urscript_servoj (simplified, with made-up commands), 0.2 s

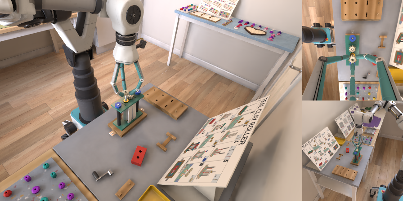R joints 123 40 -107 126 110 -80 111, 471 -99 194, -1 0 -100, 87 -49 0, 24, tips 0 -18 199, 16 9 199, -16 9 199. Torso joints 307. Base. Camera 835 -450 637, -41 60 -69, 76 64 10
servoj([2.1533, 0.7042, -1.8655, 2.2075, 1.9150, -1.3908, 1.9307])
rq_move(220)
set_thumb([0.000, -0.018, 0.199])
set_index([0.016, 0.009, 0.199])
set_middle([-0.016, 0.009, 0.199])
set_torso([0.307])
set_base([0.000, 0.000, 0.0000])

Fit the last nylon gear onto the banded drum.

servoj([2.1532, 0.7061, -1.8698, 2.2184, 1.9026, -1.3839, 1.9485])
rq_move(242)
set_thumb([0.000, -0.013, 0.198])
set_index([0.008, 0.005, 0.197])
set_middle([-0.008, 0.005, 0.197])
